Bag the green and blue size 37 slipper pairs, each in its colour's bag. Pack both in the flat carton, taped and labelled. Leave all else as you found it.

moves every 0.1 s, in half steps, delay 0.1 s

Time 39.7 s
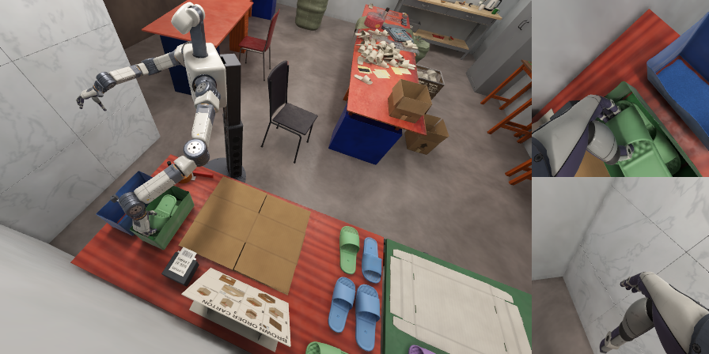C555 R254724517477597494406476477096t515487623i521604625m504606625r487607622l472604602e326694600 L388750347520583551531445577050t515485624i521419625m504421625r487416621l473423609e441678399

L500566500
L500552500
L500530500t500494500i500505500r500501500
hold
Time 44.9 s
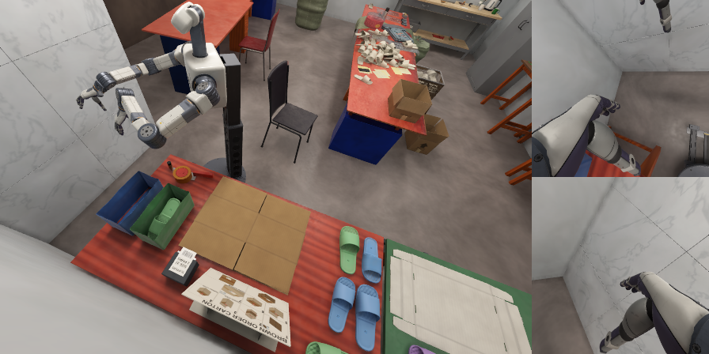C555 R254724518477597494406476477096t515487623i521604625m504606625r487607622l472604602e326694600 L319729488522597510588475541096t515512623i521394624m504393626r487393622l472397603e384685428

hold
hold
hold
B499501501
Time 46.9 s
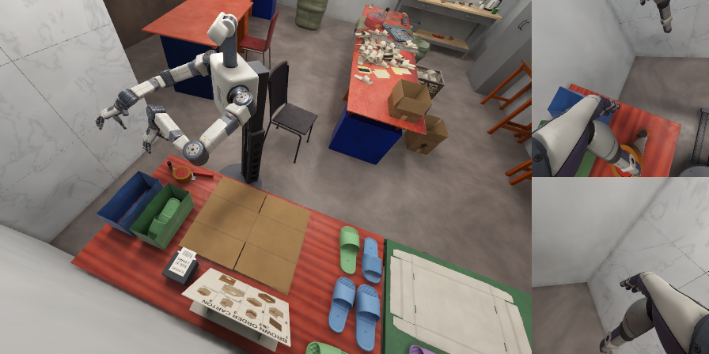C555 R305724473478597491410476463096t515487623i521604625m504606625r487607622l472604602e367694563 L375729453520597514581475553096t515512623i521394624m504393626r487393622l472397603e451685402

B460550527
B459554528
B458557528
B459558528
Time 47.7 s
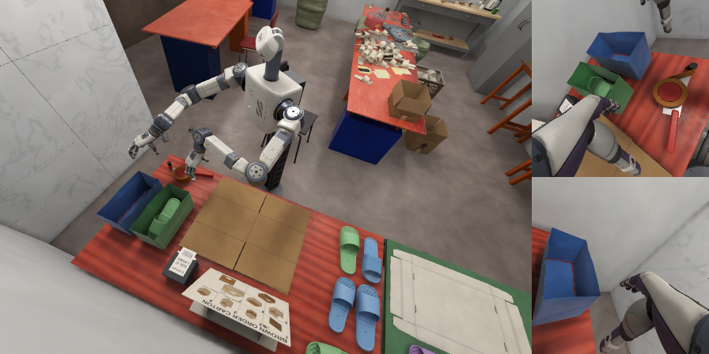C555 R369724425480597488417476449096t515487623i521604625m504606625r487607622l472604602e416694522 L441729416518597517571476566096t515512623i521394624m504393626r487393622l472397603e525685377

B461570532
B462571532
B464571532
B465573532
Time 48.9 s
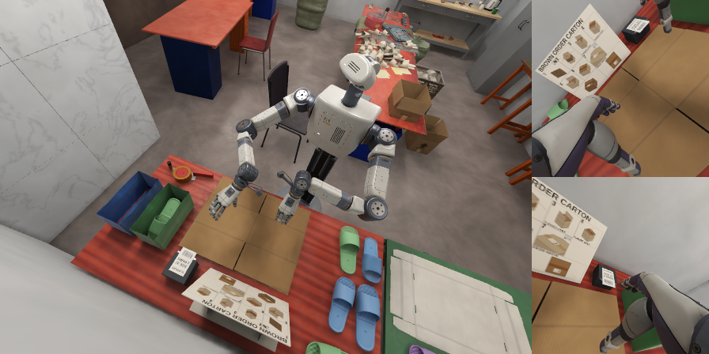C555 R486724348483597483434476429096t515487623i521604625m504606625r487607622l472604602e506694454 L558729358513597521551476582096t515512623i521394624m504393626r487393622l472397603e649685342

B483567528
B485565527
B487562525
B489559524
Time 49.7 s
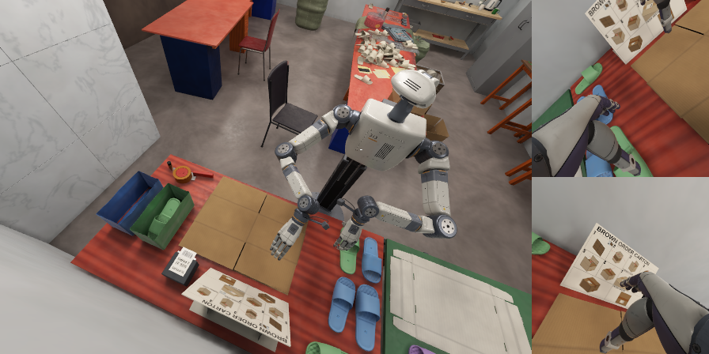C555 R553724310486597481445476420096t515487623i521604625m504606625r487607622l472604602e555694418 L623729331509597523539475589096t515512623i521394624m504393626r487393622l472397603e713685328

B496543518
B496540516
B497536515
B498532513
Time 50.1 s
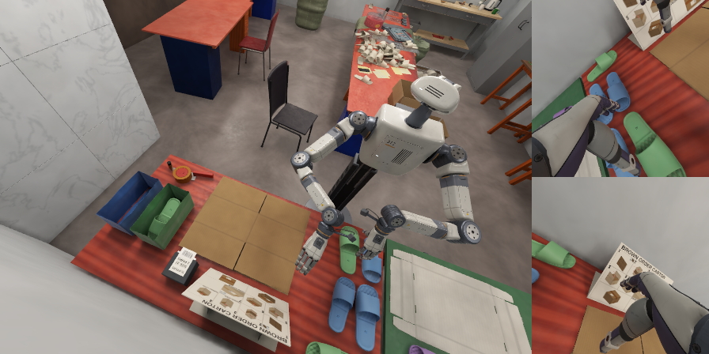C555 R577724298487597480449476418096t515487623i521604625m504606625r487607622l472604602e573694406 L645729322508597523535475591096t515512623i521394624m504393626r487393622l472397603e735685324

B499527512
B499523510
B499520509
L498500501 B500516507
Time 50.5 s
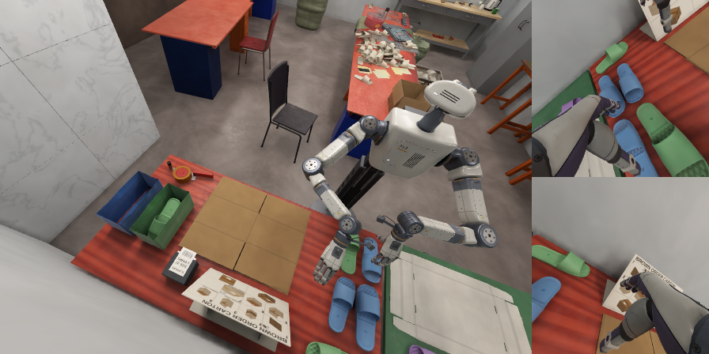C555 R592724290488597479451476416096t515487623i521604625m504606625r487607622l472604602e583694399 L659729316508597523532475592096t515512623i521394624m504393626r487393622l472397603e748685321

B500512505
B500507503
hold
hold
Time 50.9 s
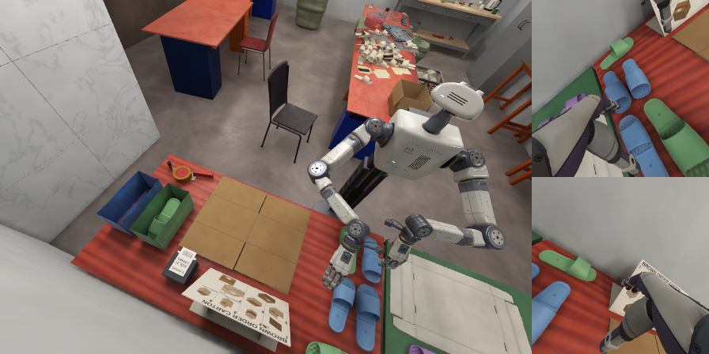C555 R598724287488597479453476415096t515487623i521604625m504606625r487607622l472604602e587694396 L665729314507597523530475592096t515512623i521394624m504393626r487393622l472397603e752685320

hold
hold
hold
hold
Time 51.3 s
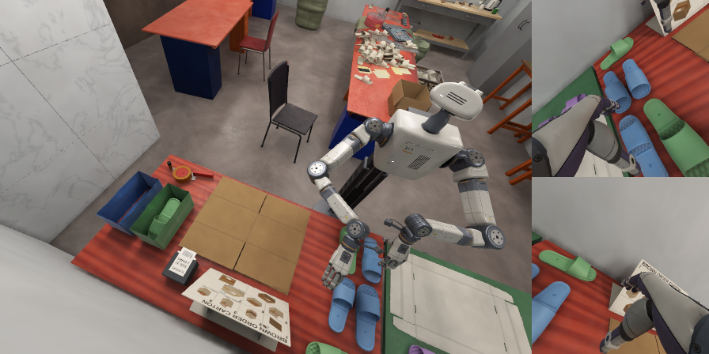C555 R597724287488597479452476415096t515487623i521604625m504606625r487607622l472604602e587694397 L664729315507597523530475592096t515512623i521394624m504393626r487393622l472397603e752685321

hold
hold
L513540496
L529580490
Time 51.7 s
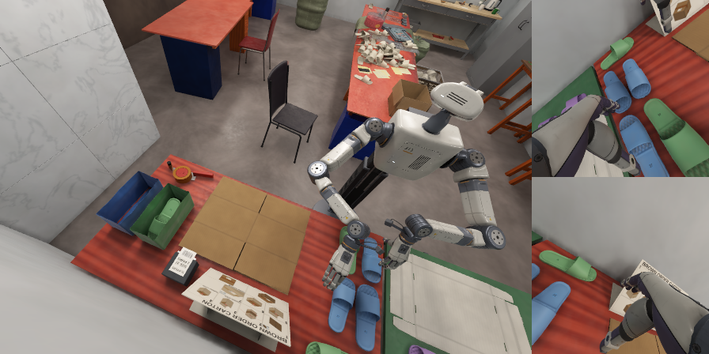C555 R597724287488597479452476415096t515487623i521604625m504606625r487607622l472604602e587694397 L664729314507597523530476592096t515512623i521394624m504393626r487393622l472397603e753686321

L541608489
L540606487
L539608489e537536520
L535606489e529532519
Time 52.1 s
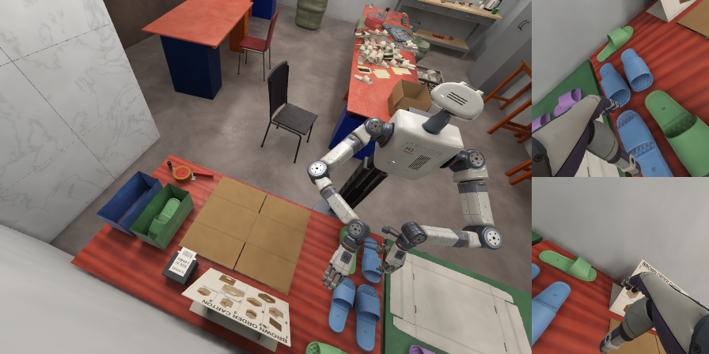C555 R598724287488597479452476415096t515487623i521604625m504606625r487607622l472604602e587694396 L672749312508597524530475592096t515512623i521394624m504393626r487393622l472397603e761695325

L523592493
L513578496
L504566498
L502560499
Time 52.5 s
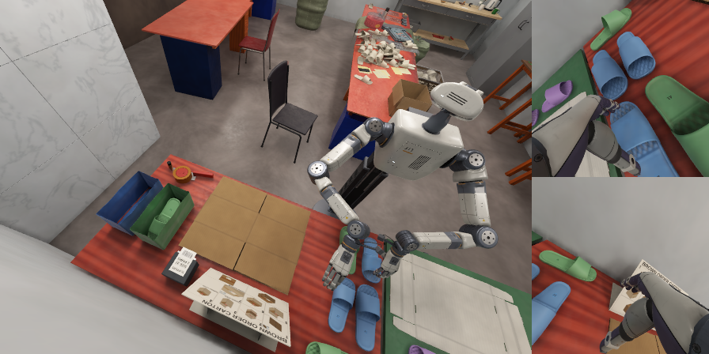C555 R597724287488597479452476415096t515487623i521604625m504606625r487607622l472604602e587694397 L676767311508597524530475592096t515512623i521394624m504393626r487393622l472397603e763701328

L501540502
hold
hold
hold
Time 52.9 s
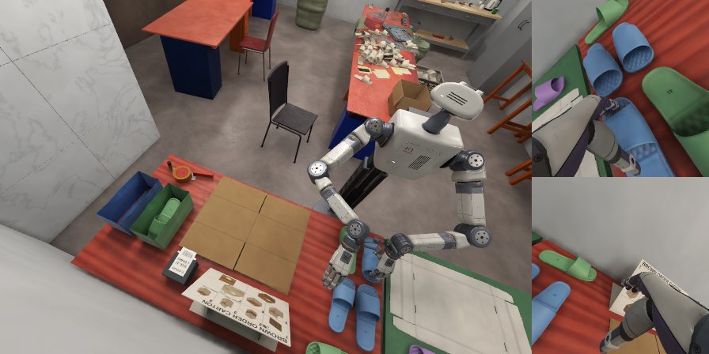C555 R597724287488597479452476415096t515487623i521604625m504606625r487607622l472604602e587694396 L676774311507597524530475592096t515512623i521394624m504393626r487393622l472397603e762703330

Lt500495501i500505501m500506499r500506500l500505503
Lt500489501i500512501m500512499r500512500l500510505
Lt500486501i500514501m500512500r500511500l500510505
Lt500487500i500512500m500513500r500511500l500511503
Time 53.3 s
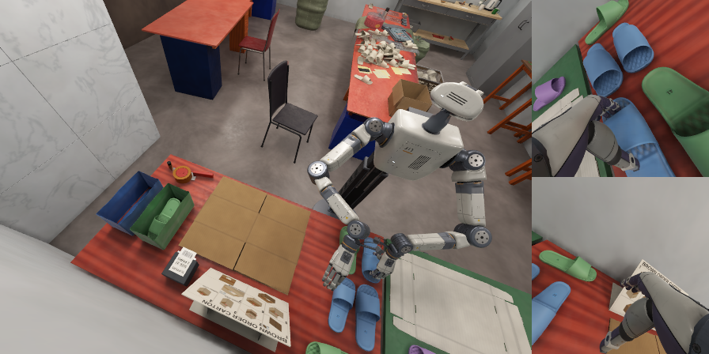C555 R597724287488597479452476415096t515487623i521604625m504606625r487607622l472604602e587694396 L676774311507597523530475592083t515502624i521406626m504404625r487404622l472406607e762703330

Lt500488500i500511500m500513501r500511500l500511502
Lt500488500i500512500m500512500r500511500l500507501
Lt500497500i500501500m500499500r500506500l500499500
Lt500492500i500501500m500496499r500500499l500497500
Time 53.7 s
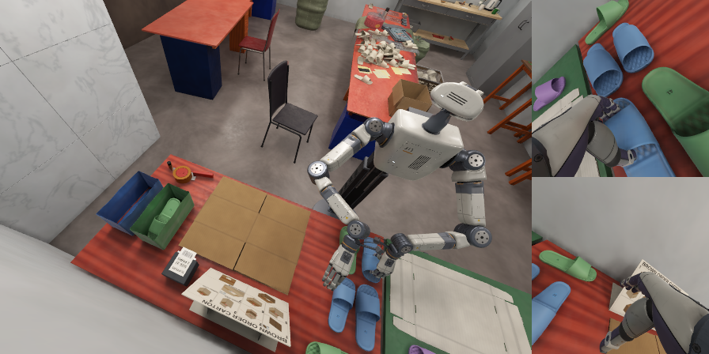C555 R597724287488597479452476415096t515487623i521604625m504606625r487607622l472604602e587694396 L676774311507597523530475592066t516495624i521413625m504416625r487413622l472415609e762703330

Lt500488500i500503500m500496500r500500499
Lt499487500i500505500r500501500
L500492500t500487500i500509500m500504500l500503500
L499458498i500510500
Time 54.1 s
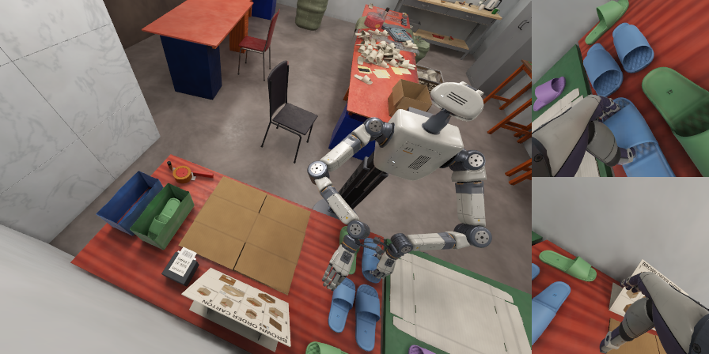C555 R597724287488597479452476415096t515487623i521604625m504606625r487607622l472604602e587694396 L676774311507597523530475592064t515491624i521411625m504413625r487410621l472414609e762703330

L499418498t500490500e510462479
L504392498e512452474
R506504499 L511388499500498500500e517452476
R534522488 L530396497504492498500e530456483
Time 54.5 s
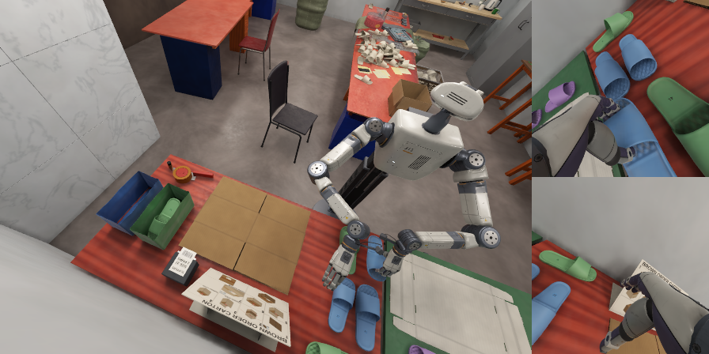C555 R598724287488597479452476415096t515487623i521604625m504606625r487607622l472604602e587694396 L677755311507597523530476592061t515490624i521412625m504416625r487410622l472416609e765695326

R565542474 L550406493506486499500e546456489
R585556464500498500500 L575426490511480499500
R589556463 L592442488512476501500
R590558465 L605454486514472502500
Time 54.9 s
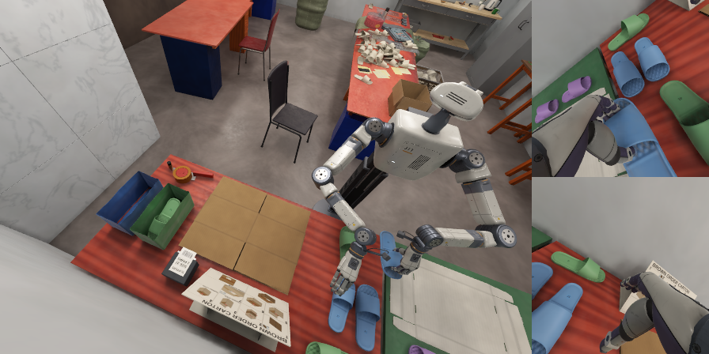C555 R612734281488597479453476415096t515487623i521604625m504606625r487607622l472604602e596699390 L690739309504596529518471594061t515490624i521413625m504416625r487411622l472416609e777688325

R587556468 L606462488514470502500
R587556468e567518460 L607466487515470499500
R582552468498498501500 L607466487513470500500
R554534478 L606464485513470500500
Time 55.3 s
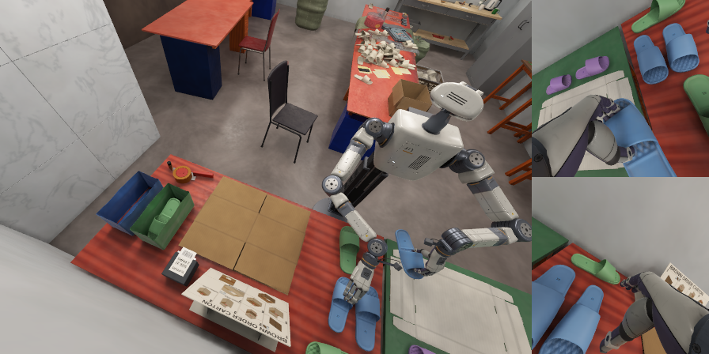C555 R629744275488597479454476415096t515487623i521604625m504606625r487607622l472604602e609703382 L711732307496593538499462593060t515489624i521413625m504416625r487411622l472416609e794682331

R522516491 L606464488513470500500e578460540
L606464488513470500500r501503500e575454543
L604464489513470500500t500490499i500509500m500502500l500502500
L607464487513470500500
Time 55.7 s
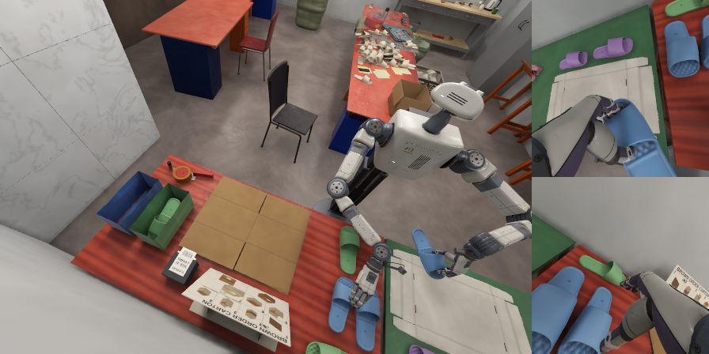C555 R632746274488597478454475415096t515487623i521604625m504606625r487607622l472604602e612703381 L731725305487589544481454587059t515488624i521414625m504416625r488412622l472416609e810674340

L607466487513470500500
L609466486513470500500
L599468489513472500500
L564478495509482500500
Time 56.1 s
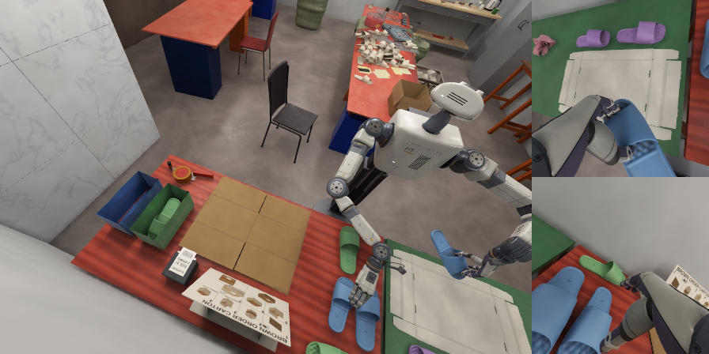C555 R632746274488597478454475415096t515487623i521604625m504606625r487607622l472604602e612703381 L752718303477585548464447577057t515487624i521414625m504417625r488412622l472418609e821667350

L528490497
hold
hold
hold
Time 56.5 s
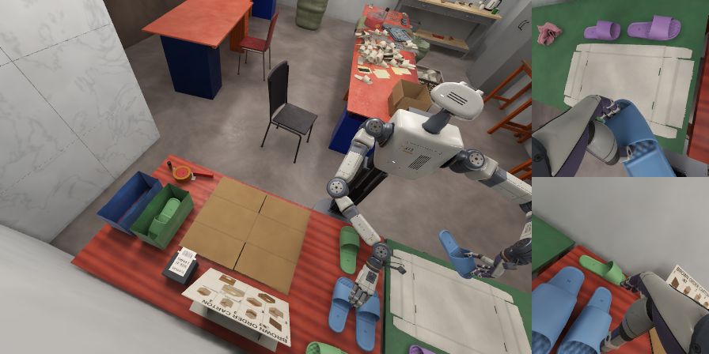C555 R631746274488597478454475415096t515487623i521604625m504606625r487607622l472604602e612703381 L755717302475584549462445575056t515487624i521414625m504417625r488412622l472418609e822666352

hold
R501534502502498499500
R499568503502496499500
R500590504 Lt501490500i499510500m500502500r500503500l500502500
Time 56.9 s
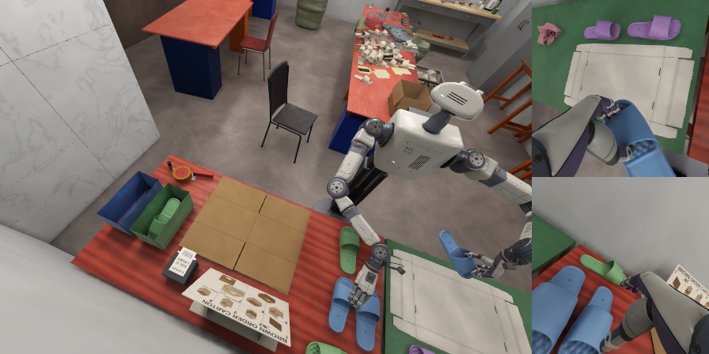C555 R632753274489597479455477414096t515487623i521604625m504606625r487607622l472604602e613705381 L755717303475584549462446575056t515487624i521414625m504417625r488412622l472418609e822666352

R501580502500496500500
R501568502
R501558502
R500554500e519510497
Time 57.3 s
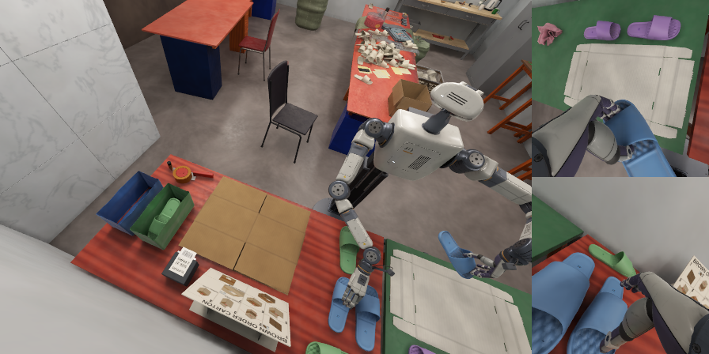C555 R632767274489597479456477413096t515487623i521604625m504606625r487607622l472604602e618709383 L755717303475584549462446575054t515486624i521415625m504419625r488413622l472420609e822666352

R500550500e519508497
R500532500e513504498
hold
Lt502491499r500503500
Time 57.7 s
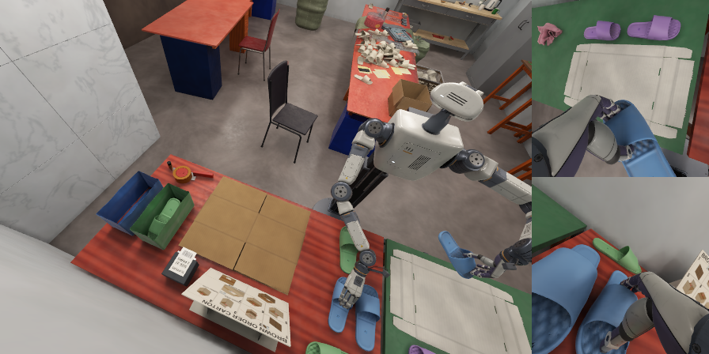C555 R632774274489597479456477413096t515487623i521604625m504606625r487607622l472604602e621710382 L755717302475584549462446575054t515486624i521415625m504419625r488413622l472420609e822666352

R500500500
Rt500512502i500488501m500488500r500488500l500492504
hold
Rt500515501i500488500m500488500r500489500l500493504
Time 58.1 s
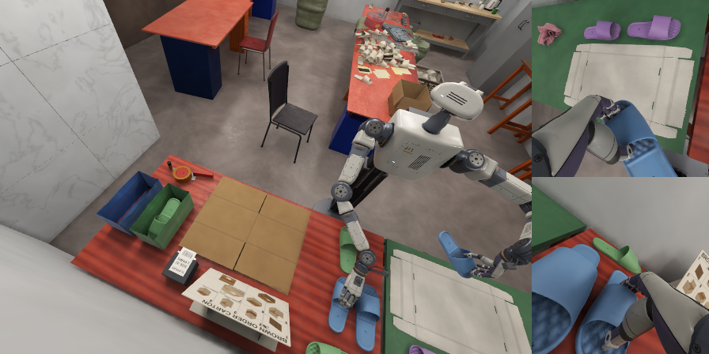C555 R632774274489597479456477413085t516496625i521594626m504597625r487598622l472598605e621710382 L755717302475584549462446575053t517486624i521415625m504419625r488414622l472420609e822666352

Rt499511500i500492499m500488500r500489500l500495503 Lt499491499r500503500
Rt499509499i500490499m500488500r500489500l500486503
Rt500511500i500490500m500488500r500489500l501490503
Rt501503500i499500500m500502500r500496500
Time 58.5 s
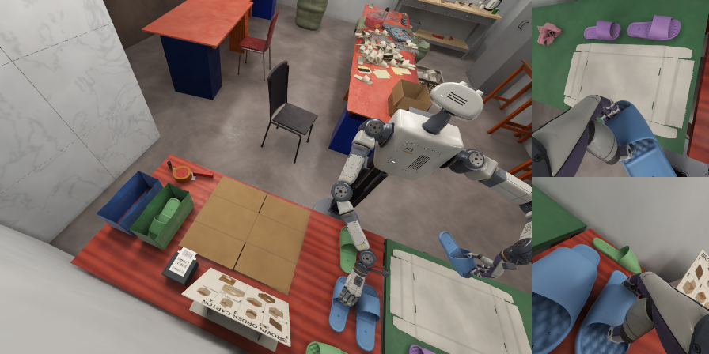C555 R632774274489597479456477413064t515505624i521585625m504583625r487586622l472586609e621710382 L755717303475584549462446575053t516485624i521416625m504419625r488414622l472420609e822666352

Rt501508501i500500501m500505500r500500499l500501500
Rt500512500i500498500m500504500
Ri500495500
R500478500t499511500i500492500m500497500r500498500l500498500
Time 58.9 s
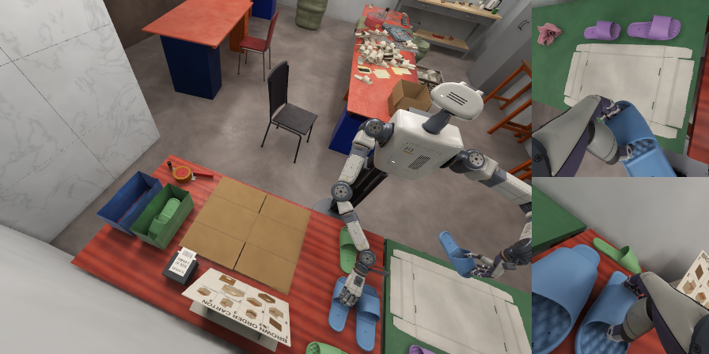C555 R632774274489597479456477413064t516508625i521587625m504587625r487588621l472587609e621710382 L755717303475584549462446575053t516485624i521416625m504419625r488414622l472420609e822666352

R500438500t499511499i500491500l501496500
R498402501i500492500
R499392503r500497500e455470500
R500390504500496500500e458466496
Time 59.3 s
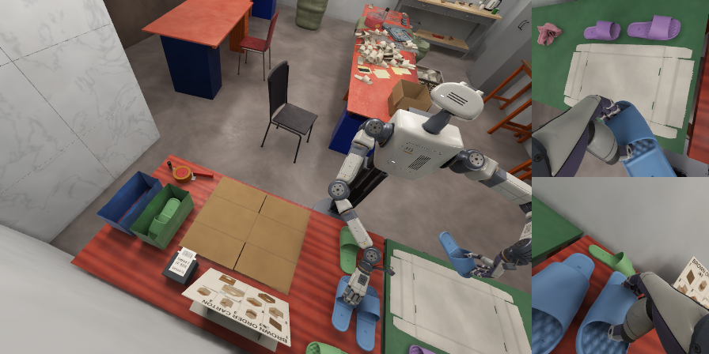C555 R632758274489597479456476413061t515509624i521585625m504585625r487587621l473584609e614707382 L755717303475584549462445575052t516485624i521416625m504419625r488414622l472420609e822666352

R503392505502492499500e460462495
R505394511505486497500e459462498
R507394519510480497500e457458499
R511396526512476496500e456456502
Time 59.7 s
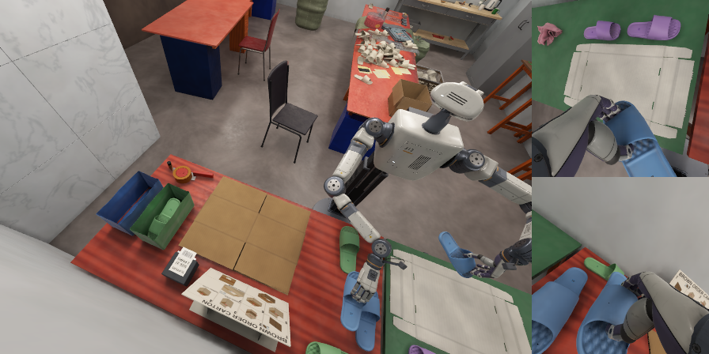C555 R633737277492598481464479409060t515510624i521585625m504585625r487587621l473584609e606700382 L755717302475584549462445575052t516485624i521416625m504419625r488414622l472420609e822666352

R512396530513472496500
R511422526511476495500
R504456513505486497500t501509500r501497500l499500500
hold
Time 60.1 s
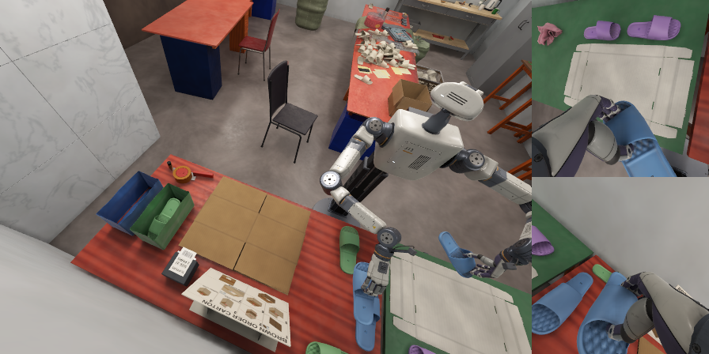C555 R635722282497599487478486404059t515510624i521584625m504585625r487587621l472584609e600693382 L755717303475584549462446575052t516485624i521416625m504419625r488415622l472420609e822666352

hold
hold
hold
Rt500511499i500491500m500496499r500497500l501496500 B500498500
B500494500
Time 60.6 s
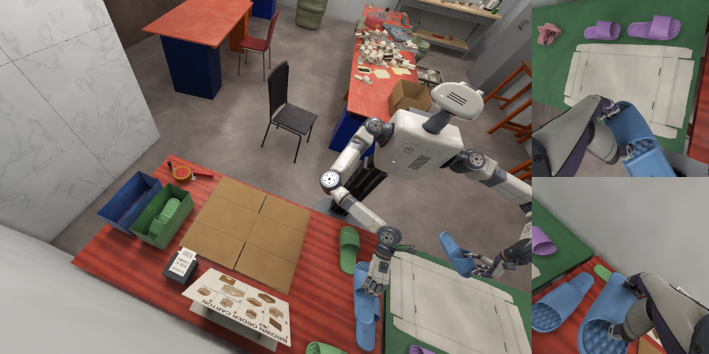C555 R635722282497599487478486403058t516511624i521584625m504584625r488586621l472583609e599693383 L755717303475584549462445575052t515485624i521416625m504419625r488415622l472420609e822666352

B500489499
B500484499
B500479499
B500475499
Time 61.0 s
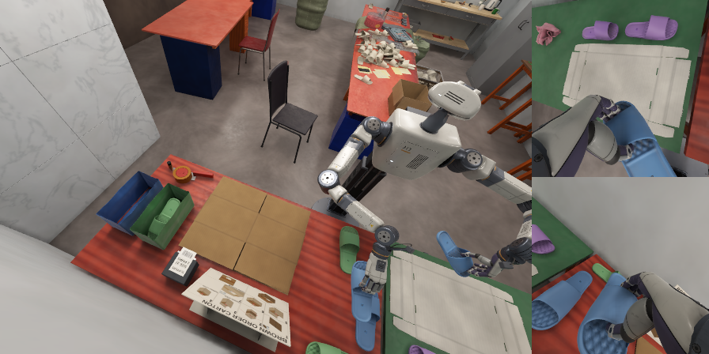C555 R630722283497599487477486404055t516511624i522583625m504581624r488585621l472580609e594693385 L751717304475584549462445575052t515485624i521416625m504419625r488415622l472420609e816666354

B501471498
B501466498
B500462498
Lt499492500r500503500 B500458497
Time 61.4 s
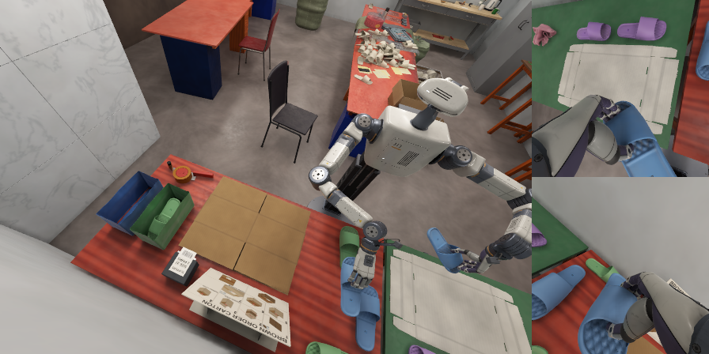C555 R618722288497599487477486404055t516512624i521582625m504581624r488585621l472580609e581693390 L738717308475584549462445575052t515485624i521416625m504419625r488415622l472420609e803666358

B501454497
B502450497
B501447497
B501443496
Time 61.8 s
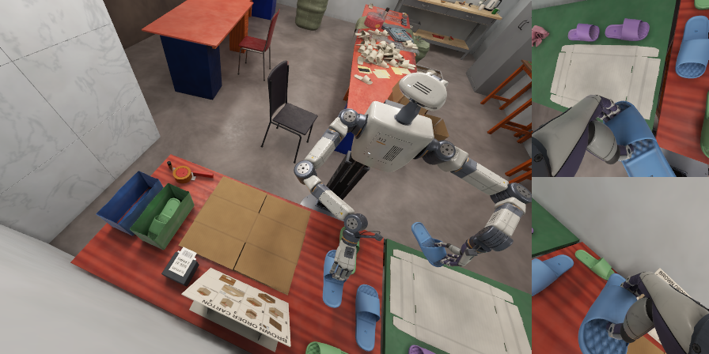C555 R598722296497599487476486404054t515512624i521582625m504581624r488585621l472580609e562693398 L719717315476584549463446575053t515485624i521416626m504419625r487415622l472420609e784666364

R499498503 B502440496
B502437496
B502434496
Ri499495500r500497500 B503431496
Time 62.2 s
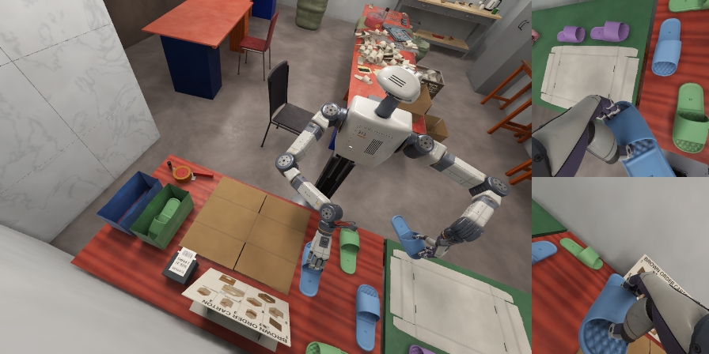C555 R574722306497599487475486404054t515512624i521582625m504581624r488585621l472580609e537693409 L694717323477584549464445576053t515485624i521416626m504419625r487415622l472420609e759666372

B503429496
B503427496
Rt501511499i500492499m500497500 B503425496
B504424495
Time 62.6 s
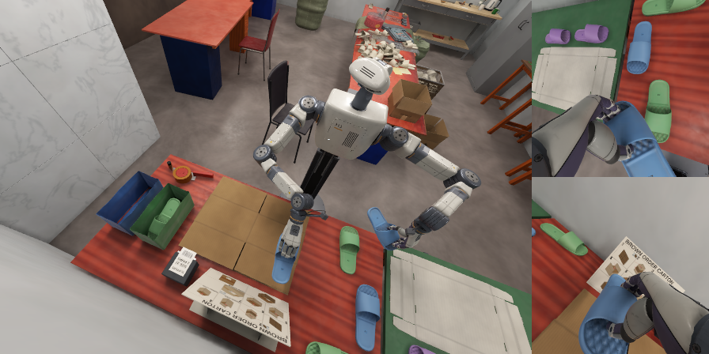C555 R544722317496599487474486404053t515513624i521582625m504581624r488584621l472580609e509693421 L665717333477584549465445576053t515485624i521416626m504419625r487415622l472420609e730666381

B504423495
B504421495
B505420495
Ri500495500 B505419495
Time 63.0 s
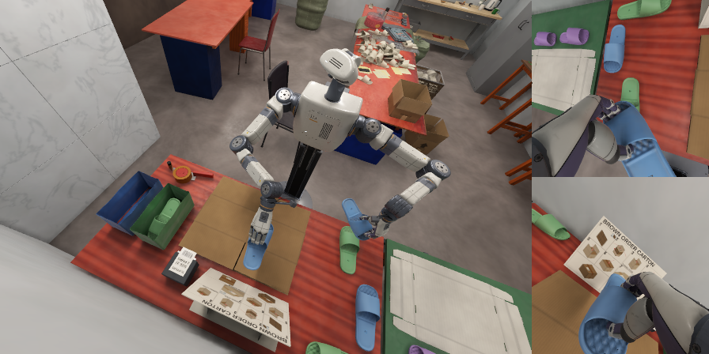C555 R512722329496599487473486405051t516513624i521580625m504578624r488584621l473580609e478693434 L634717344478584550466445576053t515485624i521417626m504419625r487415622l472420609e699666391

Rt500509500m500501500 B505419495
B506419495
Rt500508500 Lt501491499i500508499 B506421495
B506422496
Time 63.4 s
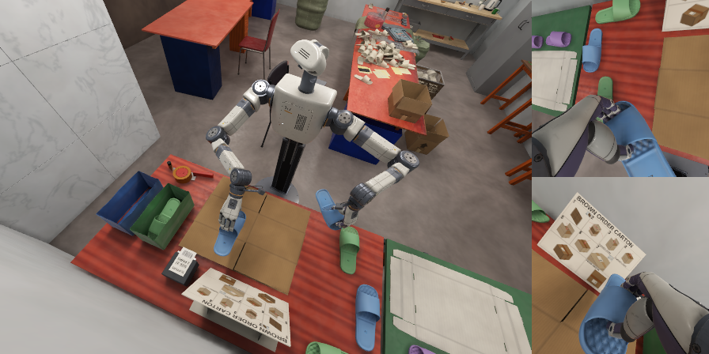C555 R479722343496599487471486405051t516513624i521581625m504579624r488584621l473580609e447693447 L600717355479584550467446577052t515485624i521417626m504419625r487415622l472420609e666666401

Rt500509499 B506422496
Rt500510499 B506423495
Ri500494500 B506424495
B507427495
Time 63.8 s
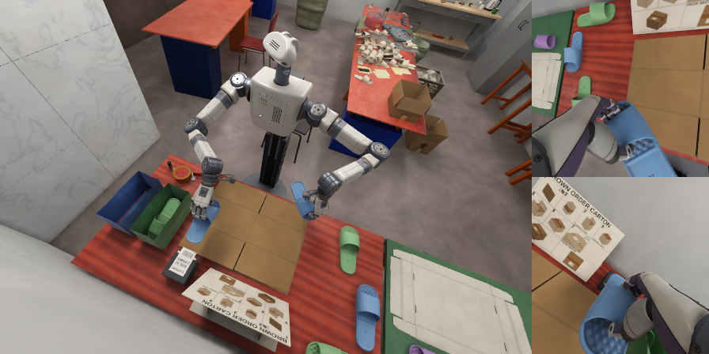C555 R447722355496599487470486406051t516514624i521581625m504579624r488584621l473580609e416693460 L569717366479584550468446577052t515485624i521417625m504419625r487415622l472420609e635666411

B507429496
B507430496
B507433496
B507435496
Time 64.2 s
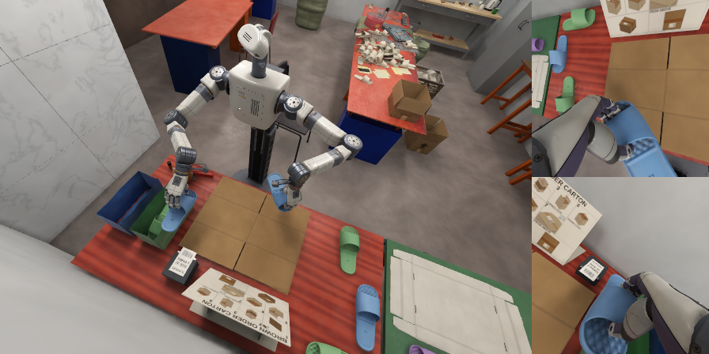C555 R418722366496599487469486406051t516514624i521581625m504579624r488584621l473580609e389693471 L540717376480584551469446578052t515485624i521417625m504419625r487415622l472420609e607666420

B506438496
Rt500508500 B506441497
Ri500495500 B506444497
Rr499497500 B506448497
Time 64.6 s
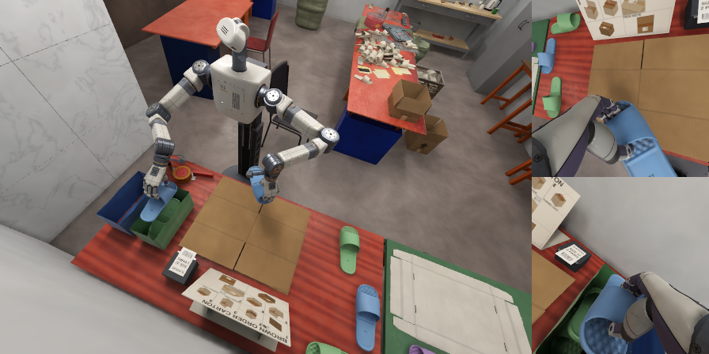C555 R393722377496599487468486406051t516514624i521580625m504579624r488584621l473580609e365693481 L514717385480584551469446578052t515485624i521417625m504419625r487415622l472420609e583666428

B506453497
Rt500508499 B505456497
B504460497
B504464498
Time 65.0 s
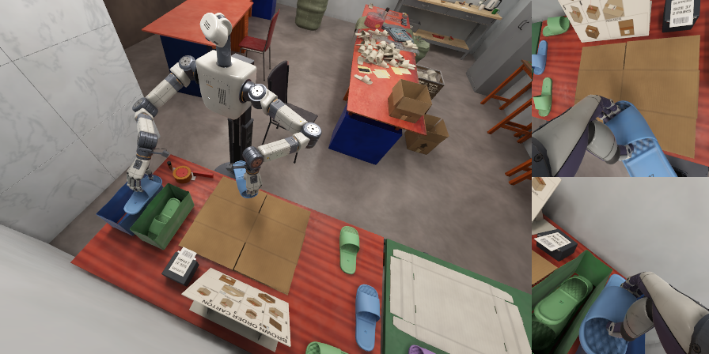C555 R371722385496599487467486407051t516514624i521581625m504579624r487584621l473580609e348693489 L493717392481584551470446578052t515485624i521417625m504419625r487415622l472420609e565666434

B504469498
B504473498
B503477498
B502481499
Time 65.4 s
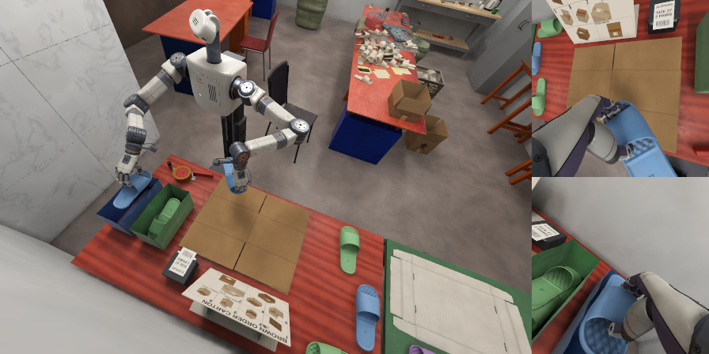C555 R361722389496599487466486407051t516514624i521581625m504579624r487584621l473580609e336693494 L482717396481584551471446579052t515485624i521417625m504419625r487415622l472420609e554666437

B502486500
B501491500
hold
hold
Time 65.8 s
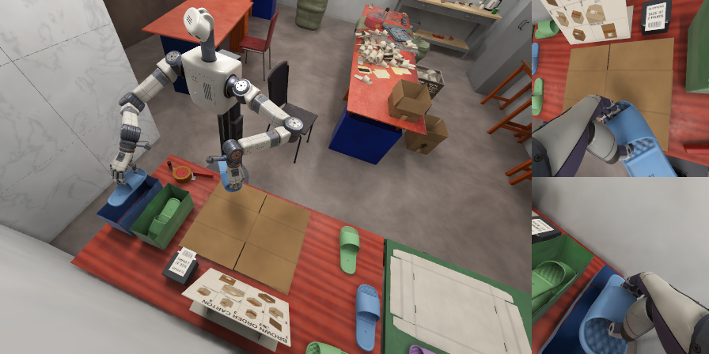C555 R355722391496599487466486407051t516514624i521581625m504579624r487584621l473580609e332693496 L477717398481584551471446579052t515485624i521417625m504419625r487415622l472420609e550666439

hold
hold
hold
hold
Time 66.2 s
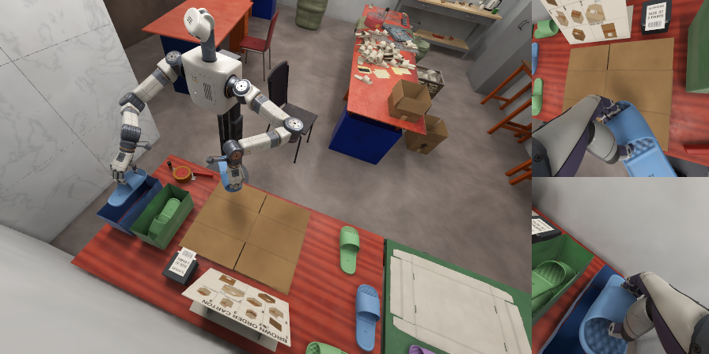C555 R356722391495599487466486407051t516514624i521580625m504579624r487584621l473580609e333693495 L478717398481584551471445579052t515485624i521417625m504419625r487415622l472420609e550666439

hold
Rt499508500r501497500
hold
hold
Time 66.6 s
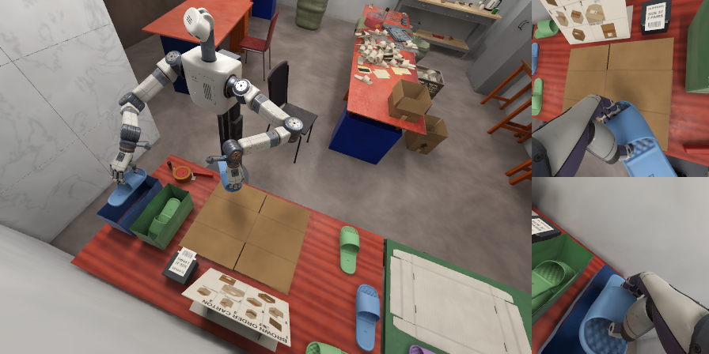C555 R356722391495599487466486407051t515514624i521580625m504579624r487584621l473580609e333693496 L478717398481584551471446579052t515485624i521417625m504419625r487415622l472420609e550666439

hold
R504544496 Lt501490499i500508500m500501500
R508588489 Lt501489499i500509500r500503499
R509620491500502500500 Lt501487499i500511500m500503500l500502500
